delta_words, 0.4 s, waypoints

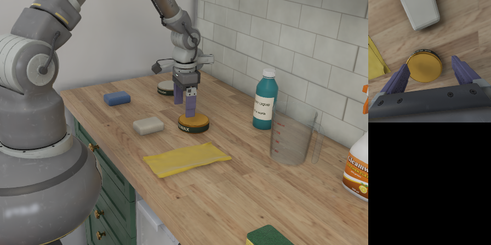R 14 526 1180, 1 100 0, -35 0 94, 94. Camera 593, 1 44 90, 100 -3 0

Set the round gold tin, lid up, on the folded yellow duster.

R left 8 down 25 near 23 tipaway 0
